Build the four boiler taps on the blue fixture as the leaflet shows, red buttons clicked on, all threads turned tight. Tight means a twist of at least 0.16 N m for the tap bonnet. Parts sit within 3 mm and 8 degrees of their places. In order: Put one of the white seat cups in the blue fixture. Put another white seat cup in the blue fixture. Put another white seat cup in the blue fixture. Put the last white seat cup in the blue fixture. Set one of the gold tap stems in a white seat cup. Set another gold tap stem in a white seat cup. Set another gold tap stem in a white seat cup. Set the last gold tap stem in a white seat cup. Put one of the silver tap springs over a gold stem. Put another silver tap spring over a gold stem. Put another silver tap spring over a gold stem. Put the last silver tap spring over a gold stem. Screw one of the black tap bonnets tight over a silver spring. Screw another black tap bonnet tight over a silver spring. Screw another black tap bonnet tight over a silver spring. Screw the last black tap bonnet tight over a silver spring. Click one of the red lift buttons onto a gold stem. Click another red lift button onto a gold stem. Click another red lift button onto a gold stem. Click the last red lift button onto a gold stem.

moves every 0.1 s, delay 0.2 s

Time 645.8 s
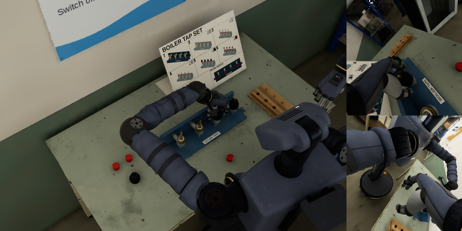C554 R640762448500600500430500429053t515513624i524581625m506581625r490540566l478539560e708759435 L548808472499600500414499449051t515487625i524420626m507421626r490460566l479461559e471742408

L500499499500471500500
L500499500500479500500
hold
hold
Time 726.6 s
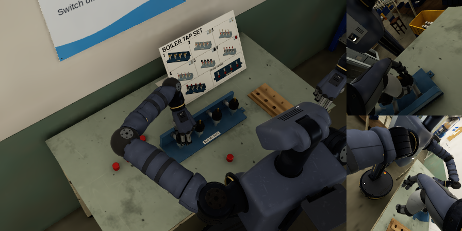C554 R640762448500600500430500429053t515513624i524581625m506581625r490540566l478539560e708759435 L510808443501600501461500592034t516479624i524430626m506429625r490458556l478458551e464746400

L501500501499528501500
L501499501499514501500
hold
hold
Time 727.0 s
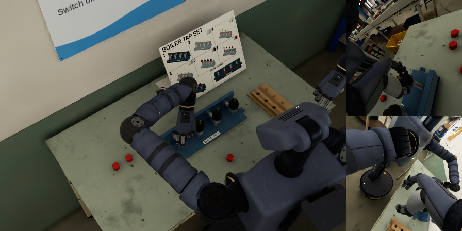C554 R640762448500600500430500429053t515513624i524581625m506581625r490540566l478539560e708759435 L510808443500600500511500599034t515479624i524430626m506429625r490457556l478458550e472741408

L502500500500500500500
hold
hold
L501500500499501500500t501485497i499509498m500507498
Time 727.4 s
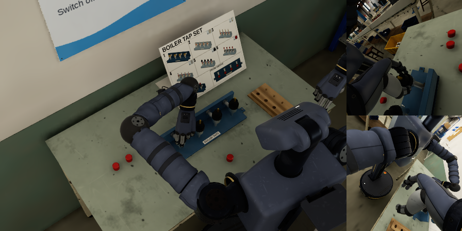C554 R640762448500600500430500429053t515513624i524581625m506581625r490540566l478539560e708759435 L510808443500600500513500599034t514479624i524430626m506428625r490457556l478458550e472741408

L501500500499503500500t500497500i500502500m500501500
L502500501500501500500t500501500i500499500m500499500
L501500500500497500500t500502500i500497500m500498500
L501500500500491500500t499503500i499497500m500497500
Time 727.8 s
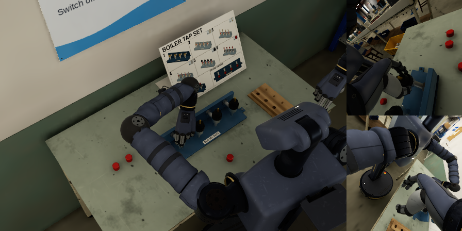C554 R640762448500600500430500429053t515513624i524581625m506581625r490540566l478539560e708759435 L510808443500600500515500599036t514480624i525429626m506428625r490457556l478458550e472741408

L501500500500486500500t500506500i499493500m500494500r500501501l500501501e498500498
L500500500500477500500t500506500i499492500m500494500r500500503l501503503
L500499500500468500500t501504500i499494499m500496500r500501504l500501504e490501489
L500500500500458500500i500498500r500503504l500501503
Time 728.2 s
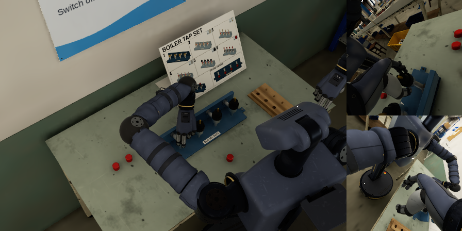C554 R640762448500600500430500429053t515513624i524581625m506581625r490540566l478539560e708759435 L511808444500600500500500600046t514484624i524423626m506423625r490457556l478459551e471742408

L499500500500451500500i500501500r500502506l500500506e481502476
L499500499500448499500
L500499499500448500500r500500504e477500463
L500500499500448500500r500500502
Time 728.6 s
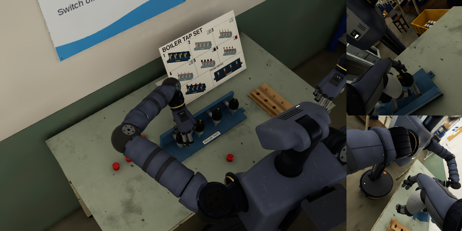C554 R640762448500600500430500429053t515513624i524581625m506581625r490540566l478539560e708759435 L511808444499600500440500580051t515487624i524420626m506420625r490460563l478461557e465743401

L500500500501447500500l501500501e480495456
L500500499501447499500r500500501
L500499499501448499500e486492455
L500499499501450500500
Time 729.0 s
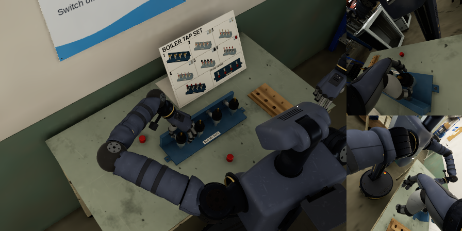C554 R640762448500600500430500429053t515513624i524581625m506581625r490540566l478539560e708759435 L511808444499600500401499515051t515487624i524420626m506420625r490460565l479461559e456742384

L500499500501452500500e496483468
L501500500501459500500
L501499500501467500500
L500500499500471500500
